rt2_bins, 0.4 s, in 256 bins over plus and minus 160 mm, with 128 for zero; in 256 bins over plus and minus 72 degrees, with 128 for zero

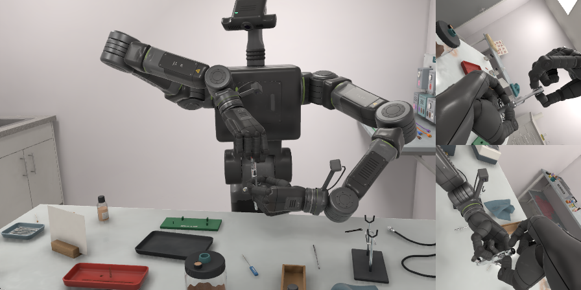R 447 -35 222, 2 3 -100, 83 55 3, 8, tips 17 31 106, 18 63 108, 6 44 69, -10 41 61, -22 41 55. L 437 -41 176, -65 -73 21, -75 67 2, 0, tips 19 -36 106, 19 -55 108, 7 -45 62, -11 -43 55, -23 -42 51. Base. Camera 1377 -72 502, -97 -5 -24, -4 100 -4

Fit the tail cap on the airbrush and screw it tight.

0 128 131 128 129 127 181 234 128 128 129 128 128 128 128 127 130 128 128 129 129 127 130 128 129 128 128 128 128 255 128 128 128 128 128 128 128 128 128 128 128 128 128 128 128 128 128 128
